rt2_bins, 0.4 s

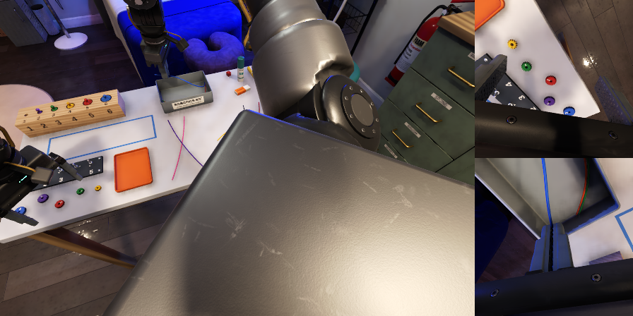R 579 -531 103, 13 -9 -99, -36 92 -13, 2. L 540 -60 94, 0 0 -100, 0 100 0, 110. Camera 81 -64 553, 24 -50 -83, -90 -44 0

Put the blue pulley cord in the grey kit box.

0 111 147 86 137 140 86 255 128 128 128 128 128 128 0
